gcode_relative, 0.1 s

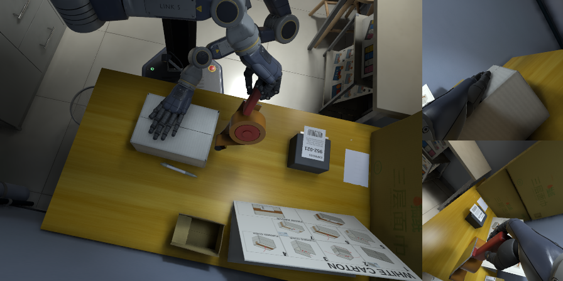R 499 210 1045, 33 -8 -94, 30 96 2, 16, tips 15 30 124, 23 61 125, 6 62 125, -11 43 55, -22 42 51. L 482 -41 806, 40 -23 -89, -77 45 -46, 28, tips 49 -106 74, 27 -144 97, 4 -153 102, -18 -145 98, -40 -123 85. Base. Camera 810 31 1645, -29 8 -95, 5 100 7

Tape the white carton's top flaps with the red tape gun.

T1 G91 G1 X-8.2 Y6.9 Z-5.5 A-2.3 B-2.0 C0.0 S1.6
T1 M100 (thumb) 0.0 -1.2 1.0
T1 M100 (index) 0.2 1.9 0.0
T1 M100 (middle) -0.3 1.9 0.9
T2 G91 G1 X0.0 Y0.0 Z0.0 A0.0 B0.0 C0.0 S24.8
T2 M100 (thumb) -0.3 0.0 0.9
T2 M100 (index) 0.4 0.7 -0.9
